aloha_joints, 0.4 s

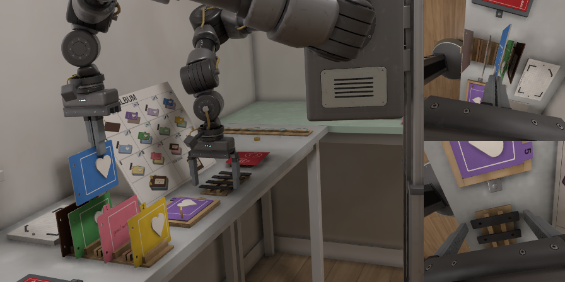R joints 91 19 -123 117 -60 -13 -74, 409 -160 31, 0 0 -100, 98 -21 0, 110. L joints 114 20 -121 92 -68 24 57, 558 198 223, -4 0 -100, 97 -22 -4, 1. Torso joints 759. Base. Camera 42 1255 499, 24 -94 -24, -97 -23 -8
[1.989, 0.352, -2.116, 1.611, -1.182, 0.413, 0.996, 0.01, 1.590, 0.335, -2.141, 2.039, -1.050, -0.226, -1.291, 1.00, 0.759, 0.000, 0.000, 0.000]

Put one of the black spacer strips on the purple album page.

[1.990, 0.352, -2.116, 1.611, -1.182, 0.413, 0.996, 0.00, 1.576, 0.338, -2.144, 2.027, -1.043, -0.234, -1.299, 1.00, 0.759, 0.000, 0.000, 0.000]
